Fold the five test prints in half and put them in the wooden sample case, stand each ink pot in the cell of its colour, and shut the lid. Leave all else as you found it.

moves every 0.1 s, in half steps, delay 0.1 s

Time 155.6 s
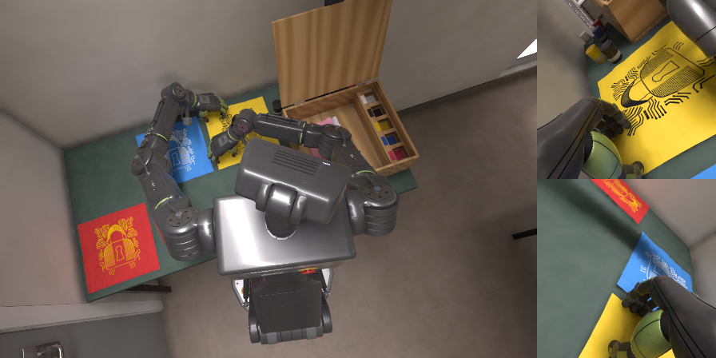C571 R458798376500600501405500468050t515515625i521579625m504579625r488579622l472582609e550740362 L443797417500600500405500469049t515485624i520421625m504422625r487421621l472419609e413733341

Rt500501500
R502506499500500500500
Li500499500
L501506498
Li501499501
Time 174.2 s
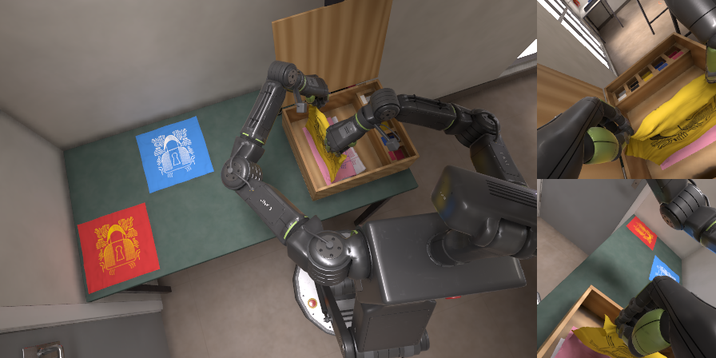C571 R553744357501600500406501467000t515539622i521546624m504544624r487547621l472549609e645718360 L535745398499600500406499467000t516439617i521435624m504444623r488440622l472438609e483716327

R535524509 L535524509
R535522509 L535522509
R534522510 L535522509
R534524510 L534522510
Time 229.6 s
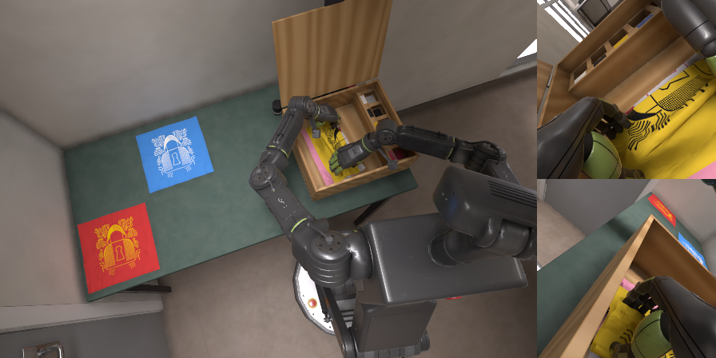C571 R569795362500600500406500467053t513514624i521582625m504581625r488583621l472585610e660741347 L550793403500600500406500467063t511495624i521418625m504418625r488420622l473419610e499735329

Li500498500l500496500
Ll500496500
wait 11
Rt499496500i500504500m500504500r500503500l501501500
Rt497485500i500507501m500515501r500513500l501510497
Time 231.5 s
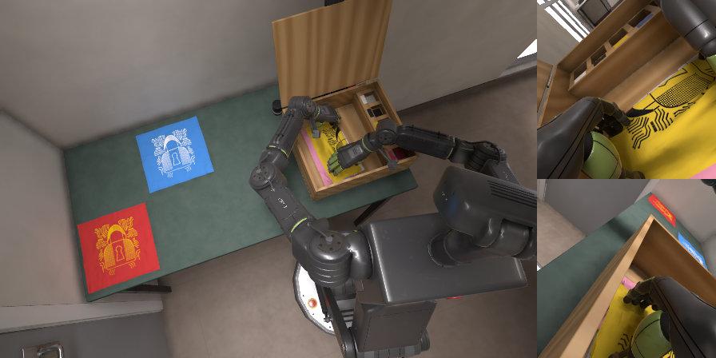C571 R569795362500600500406500467080t510499624i521590626m504598625r488597621l473598606e660741347 L550793403500600500406500467065t511496624i521416625m504417625r487415621l473414610e499735329

Ri500504500
Ri500504500
Ri500504500
Ri500504500
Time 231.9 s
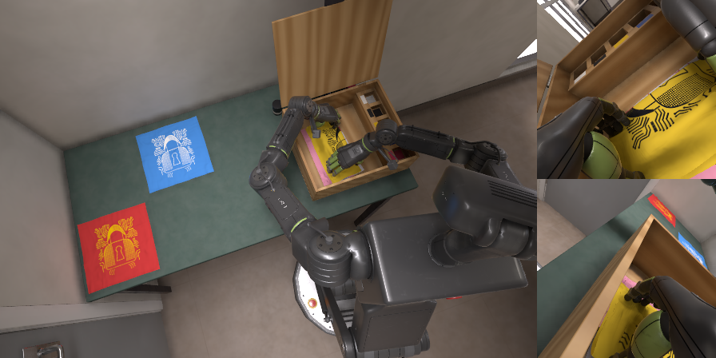C571 R569795362500600500406500467084t510499624i521594626m504600626r488601621l472600605e660741347 L550793403500600500406500467065t511496624i521416625m504417625r487415621l473414610e499735329

Ri500505500
Ri500505499
hold
Ri501503499
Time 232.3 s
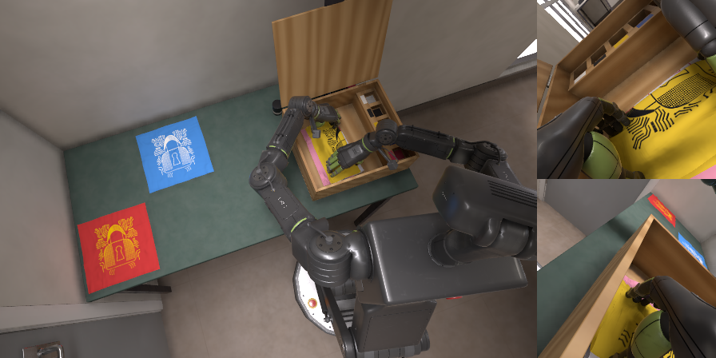C571 R569795362500600500406500467086t510499624i520599626m504601626r488601621l472600605e660741347 L550793403500600500406500467065t511496624i521416625m504417625r487415621l473414610e499735329

Ri501507498
hold
R501492496i500504499 L501492498
R501480496501500498500 L501480496
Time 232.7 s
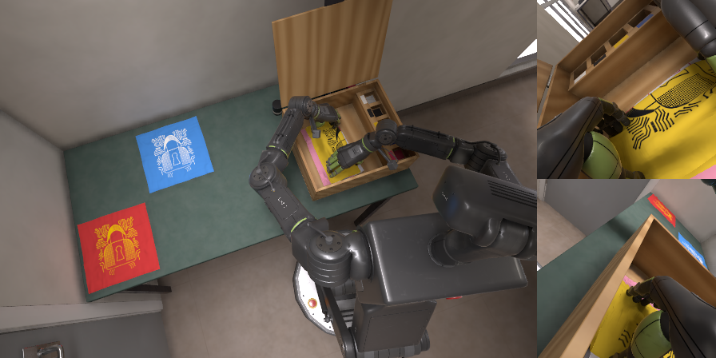C571 R569795362500600500406500467089t510499624i521605625m504601626r488601621l472600605e660741347 L550793403500600500406499467065t511496624i521416625m504417625r487415621l473414610e499735329

R501462498i500499500 L502464499
R501448498501498498500i500499500 L502448499
R502438499i500498501 L501436498
R503452497 L499452498
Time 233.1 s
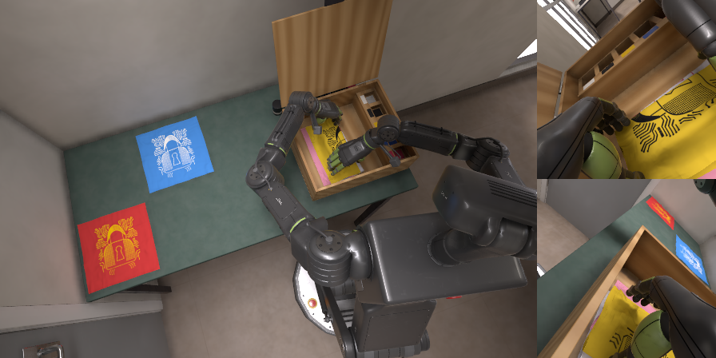C571 R569785362501600500406501466088t510499624i521603625m504601626r488601621l472600605e661737349 L550783403499600500406499467066t511496624i521416625m504416625r487415621l473414610e496732329

L501480498
R501496498i500499500
hold
R501494498t505509500i500490500m500490500r500489500l500491504 L501492498t504489500i500511500m500511500r500511500l500509500
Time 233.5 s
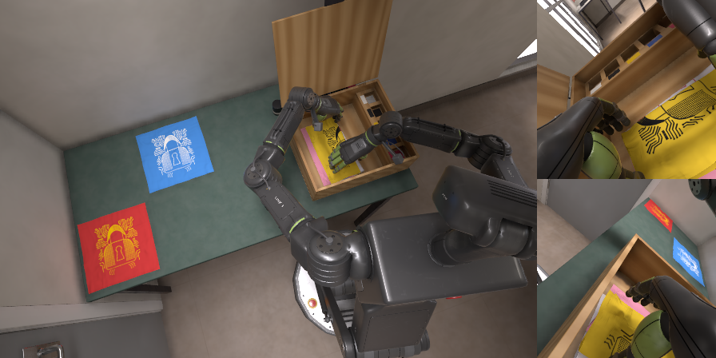C571 R569782362501600500406501466087t510499624i521601625m504601626r488601621l472600605e661736350 L550781403499600500406499466066t511496624i521416625m504416625r487415621l473414610e496731329

R499486498t505511500i500488500m500489500r500487500l500490504 L499484498t504487500l500511500
R495472496t504510500i500489500m500489500r500488500l500490504 L497472497t503488500i500505500m500505500r500505500
R490460497t501511500i500490500m500489500r500488500l500489502 L497460497t501498500i500502500m500501500r500503500
R490452497t500512500i500489500m500488500r500488500l500486501 L497448497t501489499i500507499m500504499r500502500
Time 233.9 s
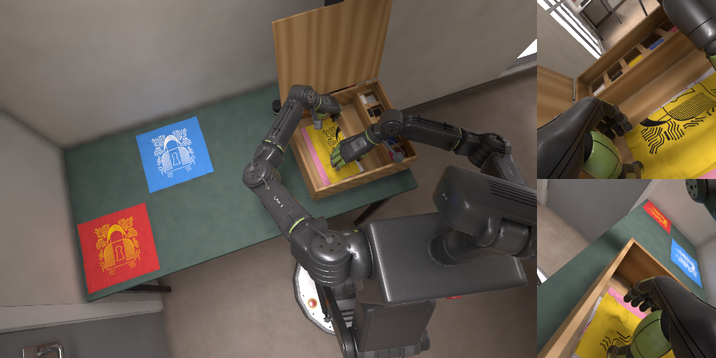C571 R568777362501600500406501466062t515511624i521588626m504588626r488587621l472588609e660734351 L549776403499600500406499467045t515484624i521424625m504424625r487424621l473424610e494729330

R489442497t500505500i500489500m500488500r500488500 L494442498t500497500i500502500m500502500
R487440496t500503500i500490500r500495500l500498499 L494440498t500499500i500501500m499500500
R486444498t500502500i500495500m500494500r500495500l500498500 L494444498t500501500m500499500
R490456497i500496500l500498500 L497454497i500499500
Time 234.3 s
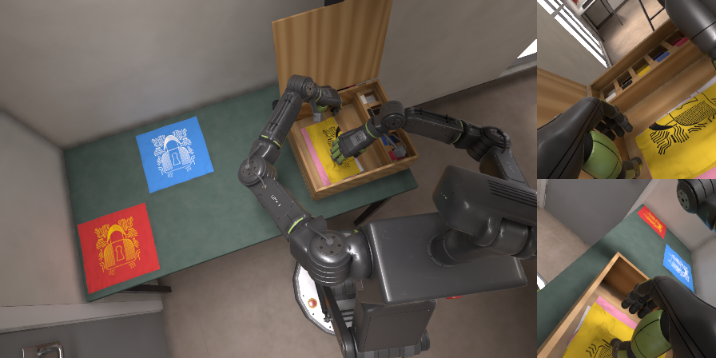C571 R565765362501600500406501466043t515518624i521575626m504576626r488576621l472579609e657729355 L548763403500600500406500466040t515481624i521428625m504426625r487426621l473424610e492724331

R495466496500502500500t500501500i500497500 L499464498t500499500
R497478497t501509499i500494499m500496499 L501476498
Rt500501500i500500499m500499500
Ri500502500
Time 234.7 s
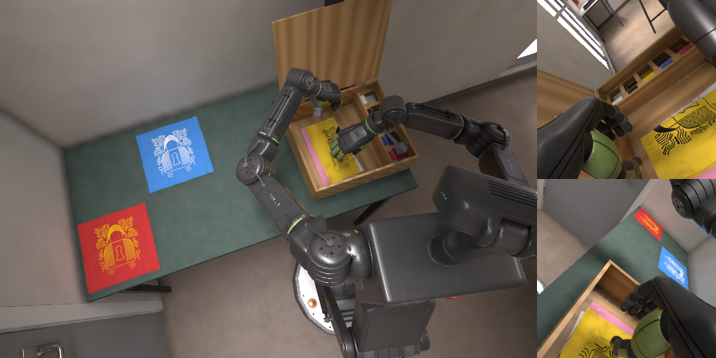C571 R564760362501600500406501467033t515523624i521570625m504572625r488574621l472576609e656727356 L547758403500600500406500466039t515480624i521427625m504426625r487426621l473424610e491722331

R502498499m500501500
hold
B500502500
B499510500
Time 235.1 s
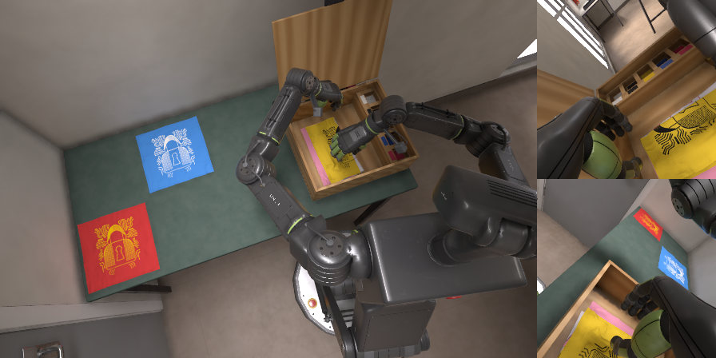C571 R564760362501600500406501467038t515520624i521574626m504573625r488574621l472576609e655727356 L547758403499600500406499466039t515480624i521427625m504426625r487426621l473424610e491722331

B498521500
L493498496 B497532500
B496541500
B495549499
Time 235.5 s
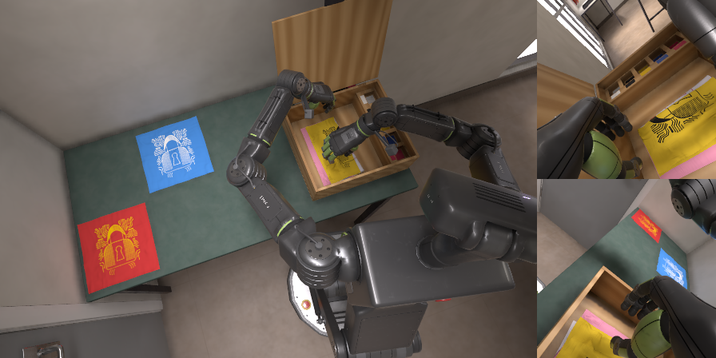C571 R552760359500600500406500467038t515520624i521574626m504573625r488574621l472576609e643727353 L535758400499600500406499467039t515480624i521427625m504426625r487426621l473424610e478722328

B494554499
B494557499
B494556500
B495553500
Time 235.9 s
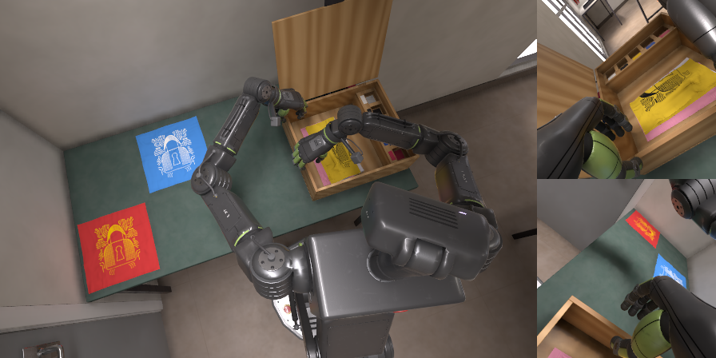C571 R531760354501600500406501467038t515520624i521574626m504573625r488574621l472576609e626727349 L514758395500600500406500467039t515480624i521427625m504426625r487426621l473424610e461722324

B495548500
B496541500
B497532500
B498522500
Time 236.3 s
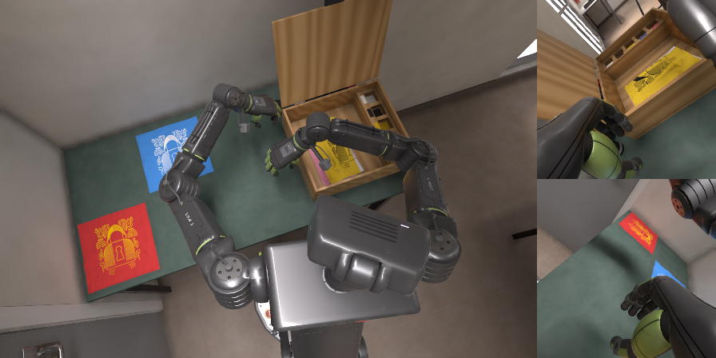C571 R509760349501600500406501467038t515520624i521574626m504573625r488574621l472576609e602727343 L492759390500600500406500467039t515480624i521427625m504427625r487426621l473424610e437722319

B499511499
B500505499
B502509500
B503519500
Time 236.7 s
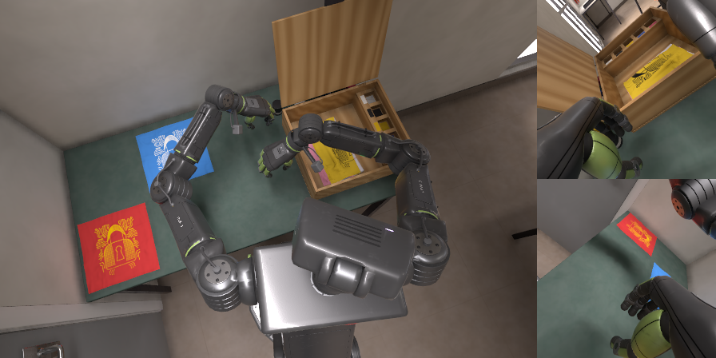C571 R507760349500600500405500467038t515520624i521574626m504573625r488574621l472576609e598727342 L491758390499600500406499467039t515480624i521427625m504426625r487426621l473424610e433722318

B505528500
B507537500
B508545500
B509550500
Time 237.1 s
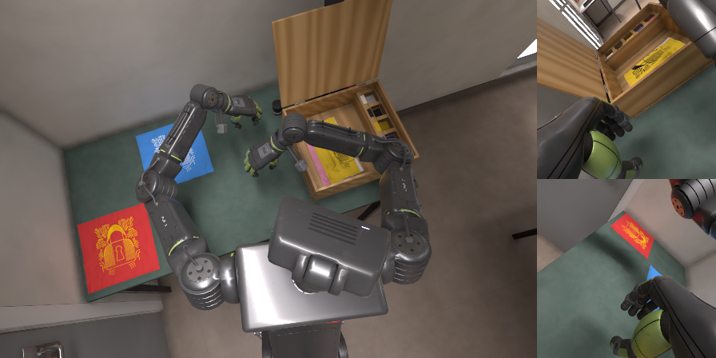C571 R493760349501600500406501467038t515520624i521574626m504573625r488574621l472576609e586727343 L476758390499600500406499467039t515480624i521427625m504427625r487426621l473424610e422722319

B510553500
B510556500
B510559500
B511560500
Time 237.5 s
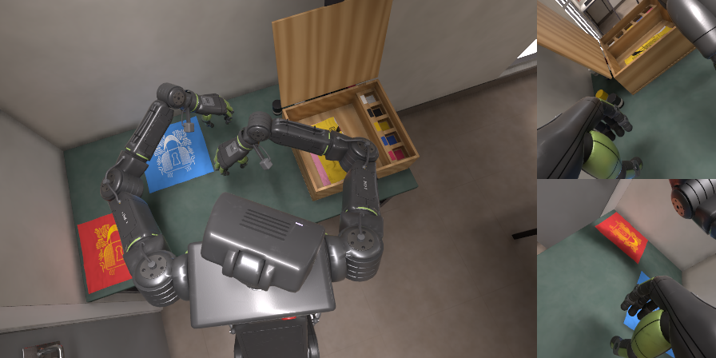C571 R465760351501600500405501467038t515520624i521574626m504573625r488574621l472576609e557727344 L449758392499600500406499467039t515480624i521427625m504426625r487426621l473424610e392722320

B511559500
B510557500
B510552500
B509547500
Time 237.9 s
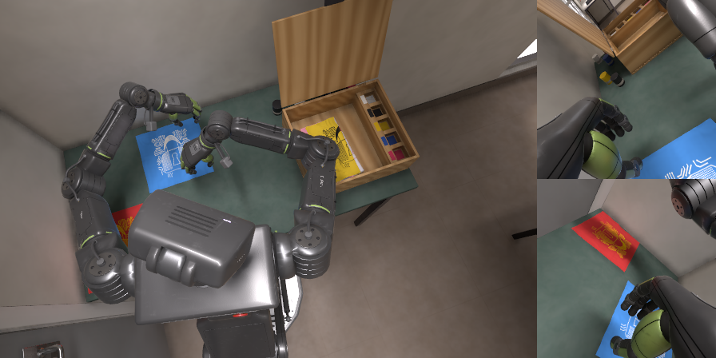C571 R439760352501600500405501467038t515520624i521574626m504573625r488574621l472576609e531727346 L422759393500600500406500467039t515480624i521427625m504427625r487426621l473424610e367722322

B508541500
B506534500
B504526500
B503517500
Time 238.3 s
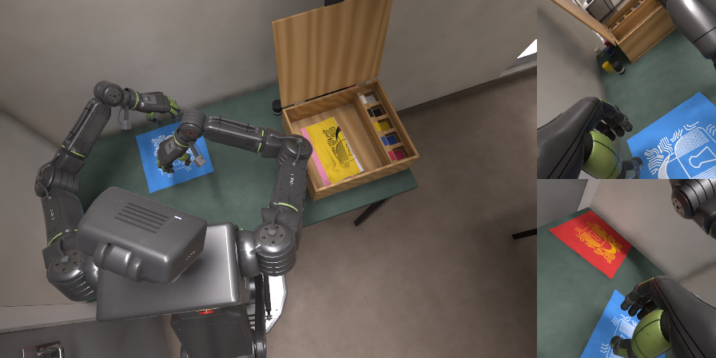C571 R423760353501600500405501467038t515520624i521574626m504573625r488574621l472576609e516727347 L407759394500600500406500467039t515480624i521427625m504427625r487426621l473424610e351722323

B502508500
hold
hold
hold
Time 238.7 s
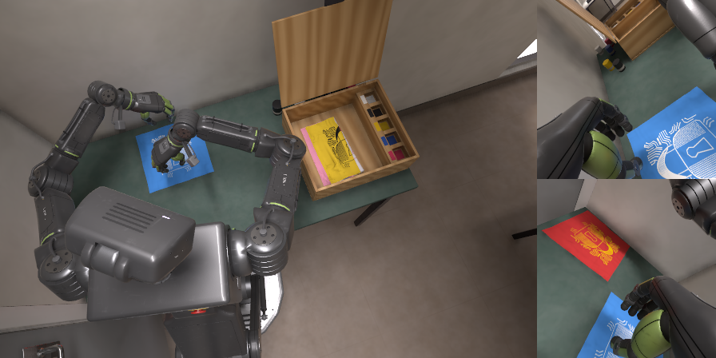C571 R422760353501600500405501467038t515520624i521574626m504573625r488574621l472576609e514727347 L406758394499600500406499467039t515480624i521427625m504427625r487426621l473424610e349722323

hold
hold
hold
hold
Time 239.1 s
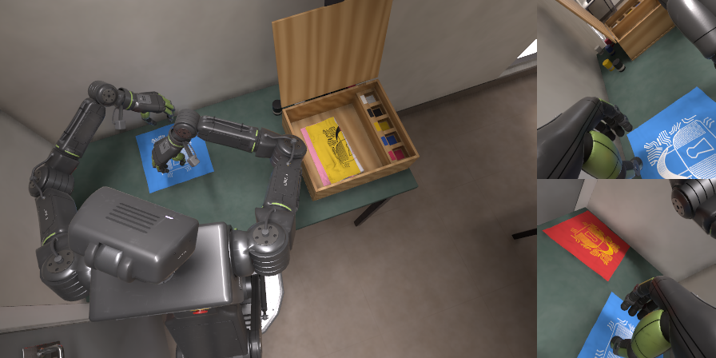C571 R422760353501600500405501467038t515520624i521574626m504573625r488574621l472576609e514727347 L405759394500600500406500467039t515480624i521427625m504427625r487426621l473424610e349722323

R502498499
hold
hold
R492500498 L492500498
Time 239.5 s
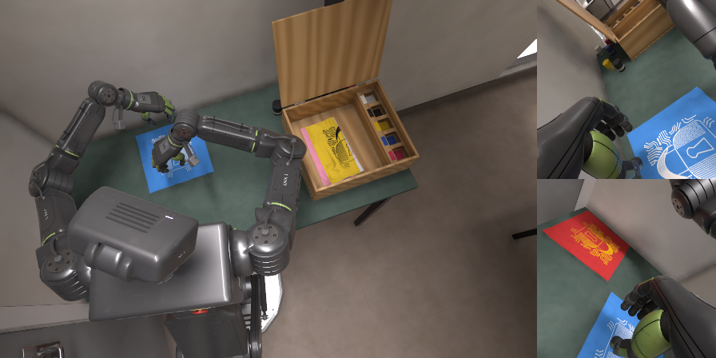C571 R422760353501600500405501467038t515520624i521574626m504573625r488574621l472576609e514727347 L405759394500600500406500467039t515480624i521427625m504427625r487426621l473424610e349722323

R482506497 L480506496
R467514498 L466514496
R454520499 L455522497
R445528496 L447530496
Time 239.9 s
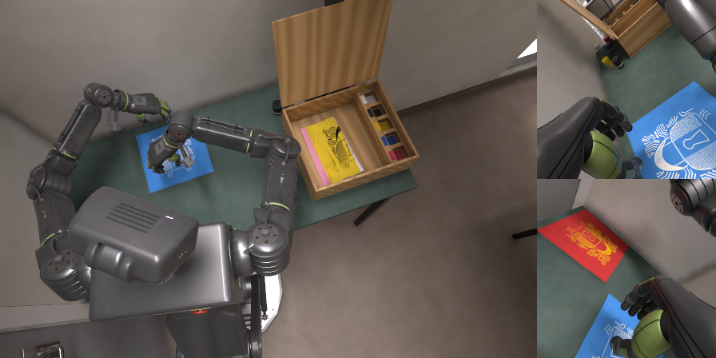C571 R415763353501600500406501467038t515520624i521574626m504573625r488574621l472576609e507728347 L399762394500600500406500467039t515480624i521427625m504427625r487426621l473424610e346723320

R441538495 L440538497
R444542498502498501500 L442542497
R451544498 L449546495
R455548497 L456552495
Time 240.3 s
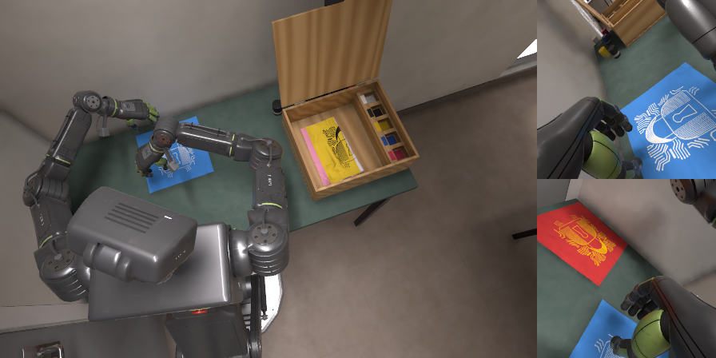C571 R402773353501600500406501466038t515520624i521574626m504573625r488574621l472576609e495731346 L386771393500600500406500467039t515480624i521427625m504427625r487426621l473424610e344726316

R461554497 L461554497
R469554499501500502500 L470552497
R475550499 L478552497
R482540497e478508491 L486542498
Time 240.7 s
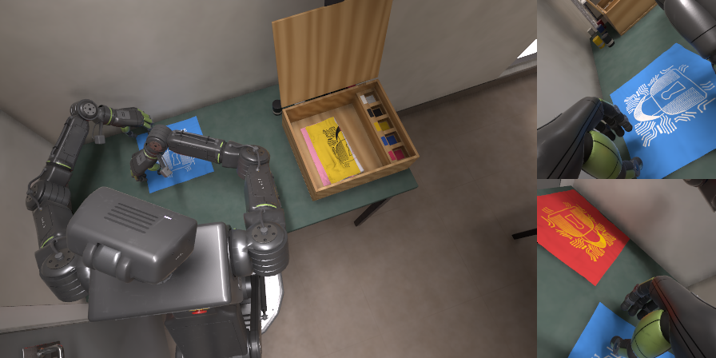C571 R395784353501600500406501466038t515520624i521574626m504573625r488574621l472576609e489735343 L379782393500600500406500467039t515480624i521427625m504427625r487426621l473424610e344729315

R489532497e484500497 L490530497
R496516499e492498500 L495516496
hold
hold
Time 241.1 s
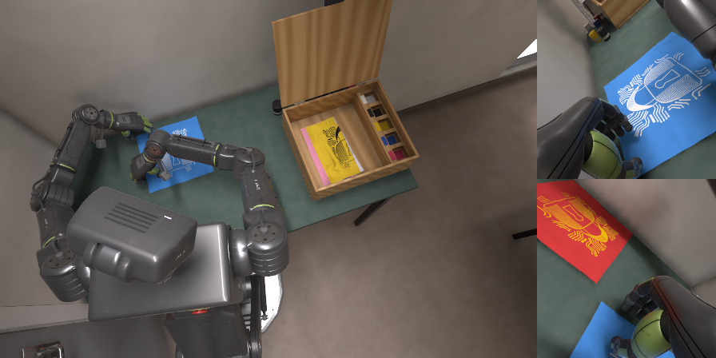C571 R393790353501600501406501466038t515520624i521574626m504573625r488574621l472576609e485736342 L376789393500600500406500467039t515480624i521427625m504427625r487426621l473424610e345732314

hold
hold
R502498499
L502496501
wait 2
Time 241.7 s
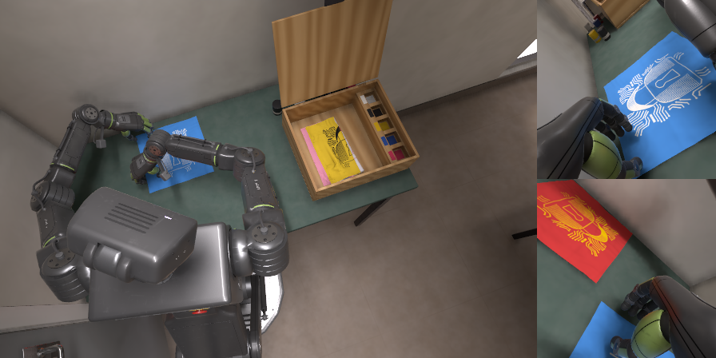C571 R393790353501600501406501466038t515520624i521574626m504573625r488574621l472576609e485736342 L376788393500600500406500467039t515480624i521427625m504427625r487426621l473424610e346732315

hold
R502500499 L503500497
R502504499 L503504497500498500500
R502510499 L503508497
R505514497 L503512497
R505516497 L505516497
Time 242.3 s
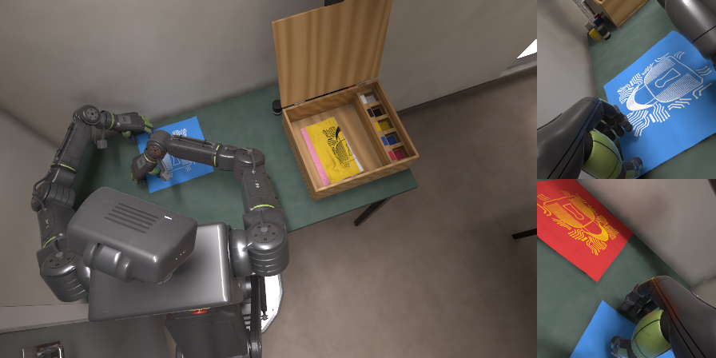C571 R393791353501600501406501466038t515520624i521574626m504573625r488574621l472576609e485737341 L377790393500600500406500466039t515480624i521427625m504427625r487426621l473424610e346732315

R504518499e498498499 L505518497
R504518499e497494503 L504516499
R504514499e498496501 L502512499501500502500
R504510499e498500499 L503508497
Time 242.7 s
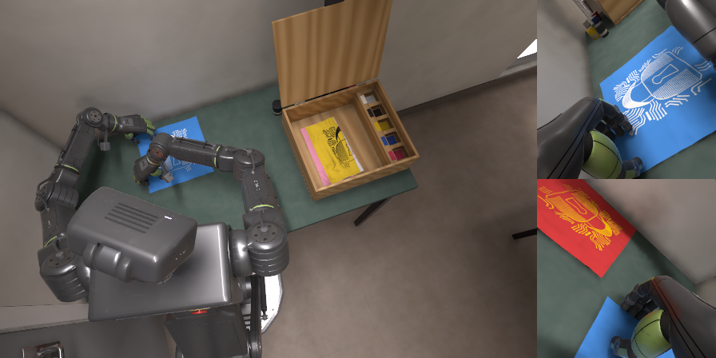C571 R394796353501600501406501466038t515520624i521574626m504573625r488574621l472576609e485737341 L377794393500600500406500466039t515480624i521427625m504426625r487426621l473424610e348734315

R504506499498500499500e496500499 L503504497
L502502499
hold
hold
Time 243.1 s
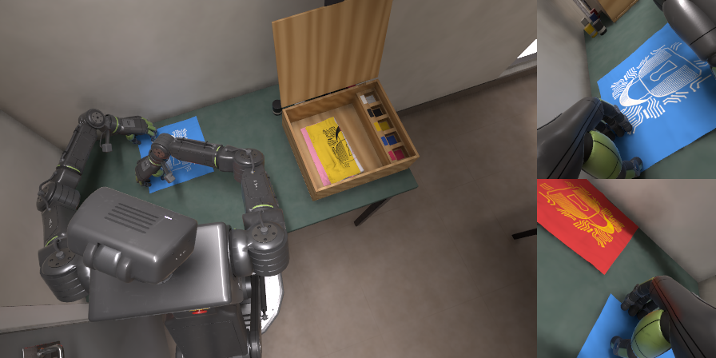C571 R394797353501600500406501466038t515520624i521574626m504573625r488574621l472576609e485737341 L377796393499600500406499466039t515480624i521427625m504427625r487426621l473424610e348734315

hold
R501500498 L503498497
R501504498 L503502497
R503504497 L501504498
R503504497 L501504498
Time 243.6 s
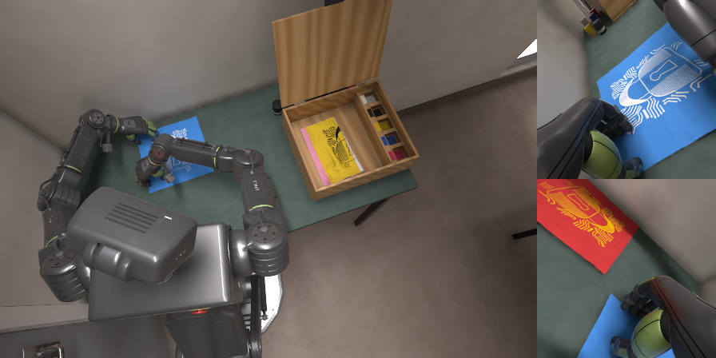C571 R394798353501600500406501466038t515520624i521574626m504573625r488574621l472576609e485737341 L377797393499600500406499466039t515480624i521427625m504427625r487426621l473424610e348734315

R502506499 L501506498
R502508499i500499500
L501506498
R504508499500500500500 Lm500500501
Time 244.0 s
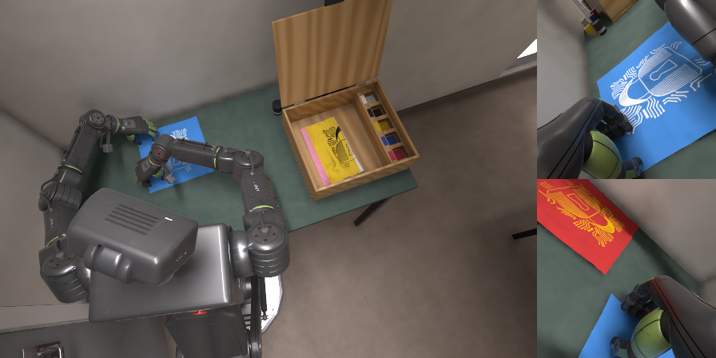C571 R394798353501600500406500466039t515519624i521573625m504573625r488574621l472576609e484737340 L378797393500600500406500466038t515480624i521428625m504427625r487426621l473424610e349735315

R504506499t501501500i501500500m500501500
Li499499501
Rt501502500
Li499498501m500499501
L499508498
hold
Li499497500m499498500
Rt500506500i500495500m500495500r500495500l500496500 Lt500496500i500505500m500505500r500505500l500503500
Rt500505500 L501506498
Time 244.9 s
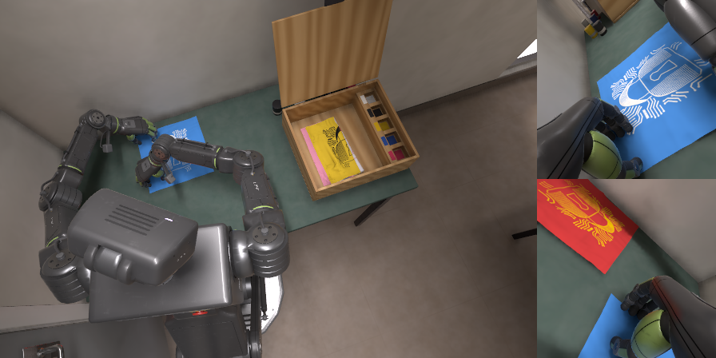C571 R394798353500600500406500466039t515520624i521573625m504574625r488573621l472576609e485737340 L378797393500600500406500466038t515480624i521428625m504427625r487426621l473424610e349735316

Rm500495500r500495500l500496500 Lt500496500r500505500l500504500
Rt500502500i500494500m500495500r500495500l500495500 Lt500496501i500506500m500505500r500505500l500504500
Ri500493500m500495500r500495500l500495500 Li500507500m500505500r500505500l500504500
Rm500495500r500495500l500494500 L495508494t500496500m500506500r500505500l500505500
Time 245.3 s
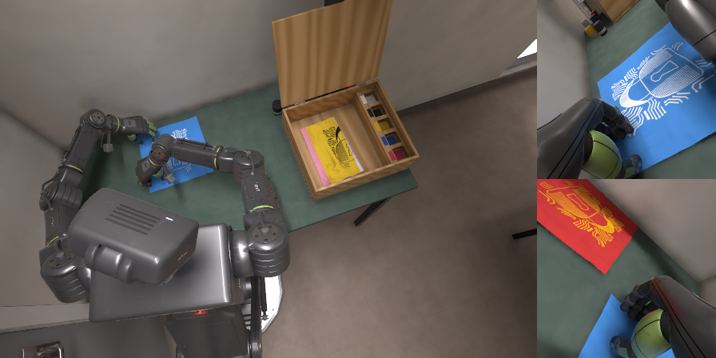C571 R394798353500600500406500466034t515520625i521572626m504567625r488567622l472570610e485737340 L378796394500600501406500466029t515476625i521431626m504433626r487433621l473429610e349735316

R504506499i500498499m500495500r500495500l501494500 Lt500493500i499503499m500506500r500505500l500505500
Rm500495500r500495500l501494500 Lm500506500r500505500l500505500
Rm500495500r500495500l500494500 L495508494t500495500m500506500r500505500l500506500
Rm500495500r500495500l500494500 Lt500493499m500506499r500505500l500506500
